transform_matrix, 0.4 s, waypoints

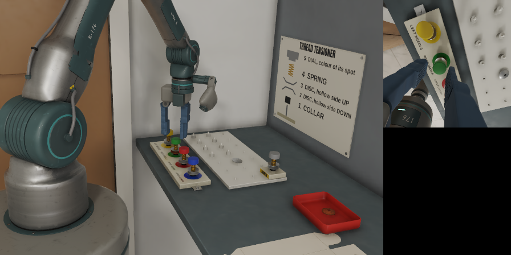R 536 -87 85, -1 0 -100, 9 -100 0, 39. Base. Camera -550 -507 517, 89 32 -33, 34 -94 2
matrix: 0.996 0.087 -0.006 0.536 0.087 -0.996 -0.001 -0.087 -0.006 0.000 -1.000 0.085; gripper: 0.039
base: 0.000 0.000 0.000

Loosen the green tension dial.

matrix: 0.996 0.091 -0.006 0.537 0.091 -0.996 0.000 -0.084 -0.006 -0.001 -1.000 0.060
